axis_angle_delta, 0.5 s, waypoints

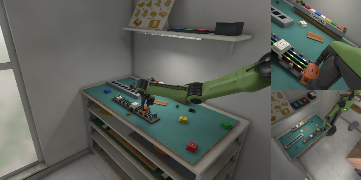R 427 -644 932, 11 -11 -99, -73 -69 -1, 24, tips 16 20 124, 16 73 126, 7 45 63, -10 43 56. Base. Camera 634 328 1483, -13 -91 -40, -99 13 1

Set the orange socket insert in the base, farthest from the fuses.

position: -3.1 -2.1 -1.3; rotation: -0.47 -0.16 -0.87 11.4; gripper: 0.9; thumb: 0.1 2.5 -0.7; index: 0.3 -2.6 -0.8; middle: 0.0 0.0 0.0; ring: 0.0 0.0 0.0
base: 0.0 0.0 0.0
